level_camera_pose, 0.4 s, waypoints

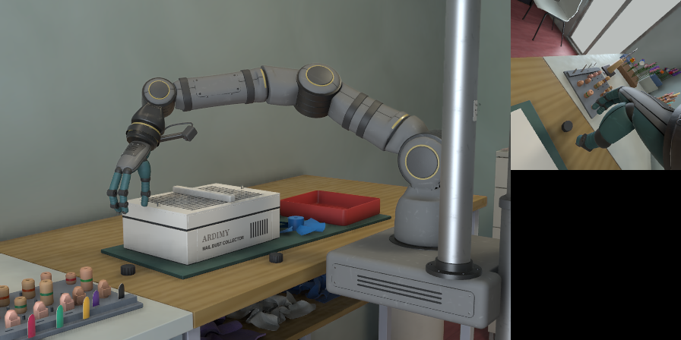R -225 259 1256, 0 100 0, -46 0 -89, 51, tips 13 6 104, 18 69 105, 3 70 105. Base. Camera 385, 0 15 99, 100 1 0
R444565564500600500454500411051t500500500i500500500m500500500 B500500500

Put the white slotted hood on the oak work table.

R458554585500600500443500417045t500504500i500499500m500499500
